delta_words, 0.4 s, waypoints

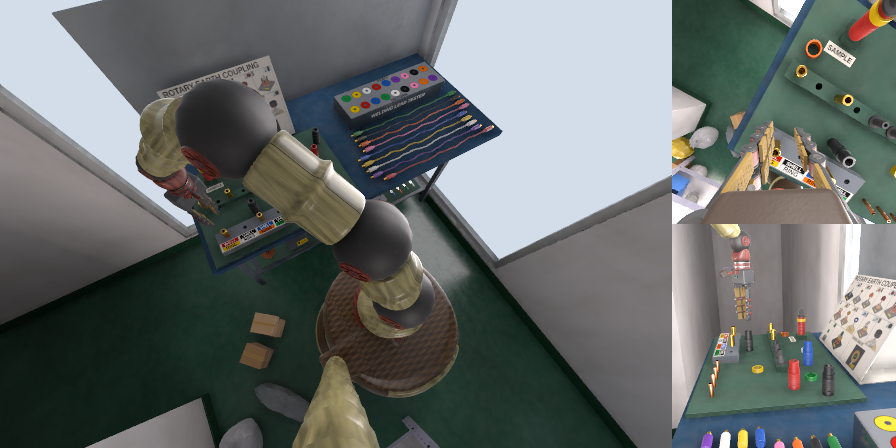R -417 756 378, -1 100 1, 47 0 88, 33. Camera 1735, 0 91 42, 100 0 0

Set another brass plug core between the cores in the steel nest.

R left 65 down 17 away 72 cw 3
